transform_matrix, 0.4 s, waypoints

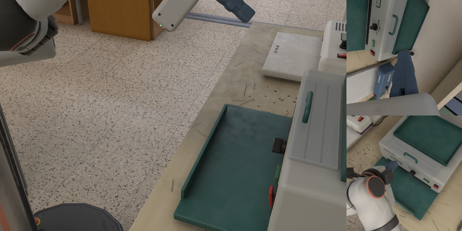R 404 -411 356, 64 -47 -61, 73 10 68, 0. Camera 64 -904 569, 32 75 -58, 92 -39 0
matrix: 0.252 0.727 0.639 0.404 0.879 0.104 -0.466 -0.411 -0.405 0.679 -0.612 0.356; gripper: 0.000

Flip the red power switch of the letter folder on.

matrix: 0.751 0.400 0.526 0.390 0.649 -0.594 -0.475 -0.470 0.122 0.698 -0.706 0.356
